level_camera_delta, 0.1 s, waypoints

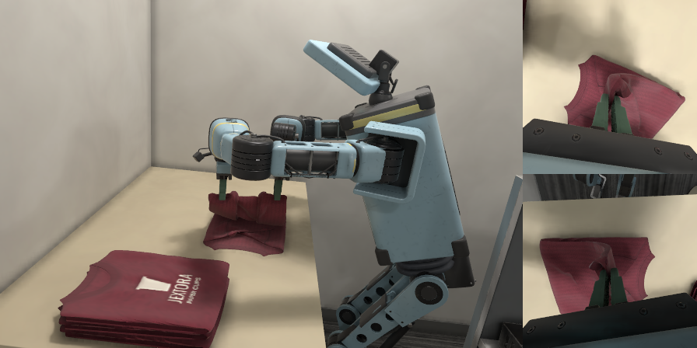R 91 464 1199, -1 100 1, 13 1 -99, 6. L -87 468 1174, 0 100 0, -12 0 99, 7. Base. Camera 617, 3 31 95, 100 -9 0

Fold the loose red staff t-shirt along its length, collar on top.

R500508488500503500499 L499509492500498500498 B500500499
